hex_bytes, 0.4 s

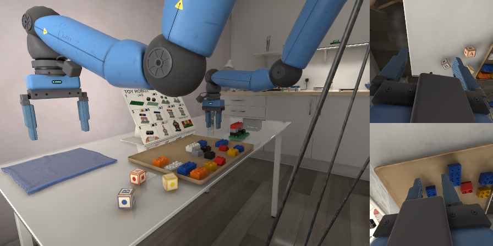R 130 191 929, 1 100 1, 78 0 -63, 41. L -289 93 453, 0 100 0, 71 0 70, 94. Base. Camera 276, 0 19 98, 100 3 0

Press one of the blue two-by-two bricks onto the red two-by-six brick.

4B57809408008008008F7800800800800800800000800800800
